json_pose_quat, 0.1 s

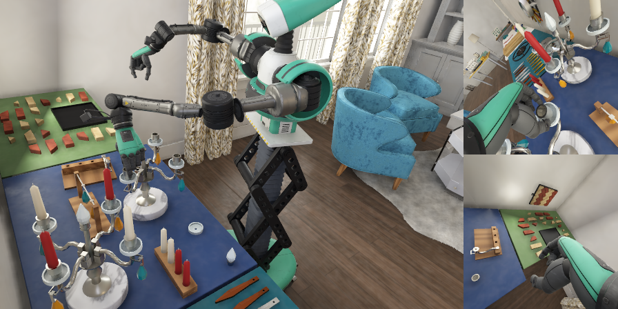R 498 -302 415, 3 5 -100, 83 -56 0, 24, tips 15 20 124, 15 74 125, 6 44 74, -10 41 66, -22 40 59. L 578 173 263, -2 -3 -100, 22 -97 3, 20, tips 15 -22 124, 15 -72 125, 6 -43 74, -10 -41 66, -22 -39 60. Base. Camera 562 1089 891, -29 -80 -52, -95 29 9
{"right": {"position": [0.498, -0.302, 0.415], "rotation": [0.014, -0.882, -0.470, -0.022], "gripper": 0.024, "thumb": [0.015, 0.020, 0.124], "index": [0.015, 0.074, 0.125], "middle": [0.006, 0.044, 0.074], "ring": [-0.010, 0.041, 0.066], "little": [-0.022, 0.040, 0.059]}, "left": {"position": [0.578, 0.173, 0.263], "rotation": [0.014, 0.993, 0.113, -0.014], "gripper": 0.020, "thumb": [0.015, -0.022, 0.124], "index": [0.015, -0.072, 0.125], "middle": [0.006, -0.043, 0.074], "ring": [-0.010, -0.041, 0.066], "little": [-0.022, -0.039, 0.060]}, "base": [0.000, 0.000, 0.000]}

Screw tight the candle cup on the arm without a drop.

{"right": {"middle": [0.006, 0.044, 0.073], "little": [-0.021, 0.040, 0.059]}, "left": {"position": [0.579, 0.174, 0.263], "rotation": [0.016, 0.994, 0.111, -0.013], "thumb": [0.016, -0.022, 0.124], "index": [0.015, -0.071, 0.125], "little": [-0.021, -0.039, 0.060]}}
